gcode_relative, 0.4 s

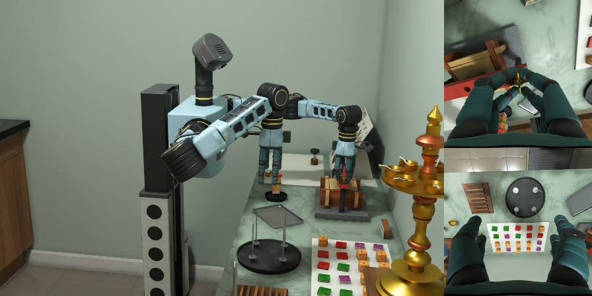R 320 -328 294, 0 0 -100, 0 100 0, 112, tips 19 -66 131, 19 66 131, -19 66 131, -19 -66 131. L 547 51 164, 0 0 -100, -27 -96 0, 0, tips 18 7 132, 19 -9 132, -19 -5 131, -19 12 131. Base. Camera 441 -1689 776, -18 94 -29, 98 19 0

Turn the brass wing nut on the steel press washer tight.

T2 G91 G1 X-0.1 Y0.5 Z0.1 A0.1 B0.1 C-37.1 S0.0
T2 M100 (thumb) 0.1 -22.4 -16.3
T2 M100 (index) 0.0 30.8 -27.9
T2 M100 (middle) 0.0 30.1 -27.9
T2 M100 (ring) 0.0 -30.8 -27.7
